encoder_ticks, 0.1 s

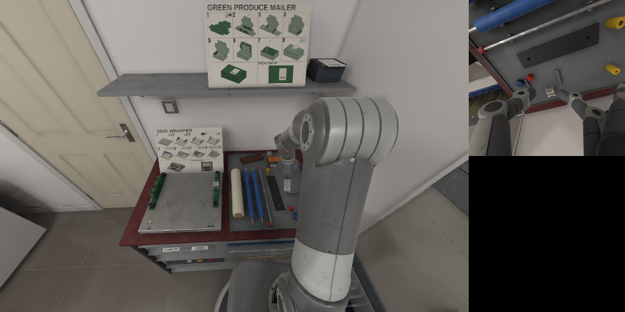R joints -9 21 -10 115 -30 53 10, 533 -69 150, -1 -26 -97, 97 -22 5, 40, tips 0 -33 176, 30 125 157, 0 31 178, -30 123 159. Torso joints 763. Base. Camera 22 165 816, 72 7 -69, 10 -99 0
1941,2292,1929,3360,1708,2649,2165,40,0,-33,176,30,125,157,0,31,178,-30,123,159,763,0,0,2048

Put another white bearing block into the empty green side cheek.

1986,2295,1919,3381,1682,2584,2080,40,0,-33,176,30,125,157,0,31,178,-30,125,157,763,0,0,2048
